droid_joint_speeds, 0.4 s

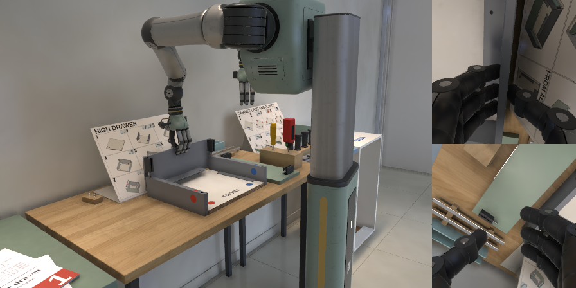R joints 134 76 -132 136 -84 8 26, 359 -361 309, 1 0 -100, -51 86 0, 36, tips 0 -28 145, 23 26 147, 0 26 146, -23 26 146. L joints 94 -7 -124 72 -60 18 -19, 515 -48 143, -7 4 -100, 98 -18 -8, 2, tips 0 10 145, 23 -10 146, 0 -10 146, -23 -10 146. Torso joints 849. Base. Camera -359 1117 521, 50 -83 -24, -86 -51 -4

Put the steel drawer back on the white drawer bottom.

[0.00, 0.00, 0.00, 0.00, 0.00, 0.00, 0.00, 0.71, 0.000, 0.000, 0.000, 0.000, 0.000, 0.000, 0.000, 0.000, 0.000, 0.000, 0.000, 0.000, -0.05, -0.01, -0.02, -0.03, 0.02, -0.02, -0.01, 1.00, 0.000, 0.000, 0.000, 0.000, 0.000, 0.000, 0.000, 0.000, 0.000, 0.000, 0.000, 0.000, 0.000, 0.000, 0.000, 0.000]
